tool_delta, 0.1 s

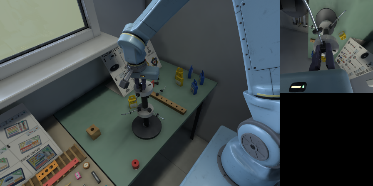R -36 421 487, 1 100 2, -97 1 26, 13. Base. Camera 738, -6 69 72, 100 8 0

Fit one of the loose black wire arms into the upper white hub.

R500500503500500500487
